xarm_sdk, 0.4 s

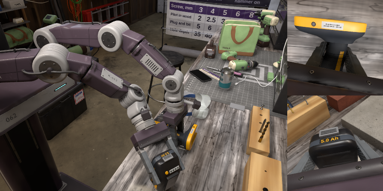R 649 -1 110, 70 -43 -56, -52 -85 0, 78. L 606 228 25, 16 -1 -99, -14 -99 -1, 43. Camera 754 -369 638, -38 74 -56, 89 45 0
right.set_servo_cartesian([649.4, -0.7, 110.2, -179.7, -55.7, -31.9])
right.set_gripper_position(604)
left.set_servo_cartesian([605.9, 228.5, 24.6, -179.3, -9.1, -8.4])
left.set_gripper_position(335)

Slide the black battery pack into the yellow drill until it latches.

right.set_servo_cartesian([638.4, 1.6, 137.4, -167.4, -44.6, -33.2])
right.set_gripper_position(527)
left.set_servo_cartesian([601.9, 199.3, 32.6, -178.7, -11.4, -24.0])
left.set_gripper_position(258)
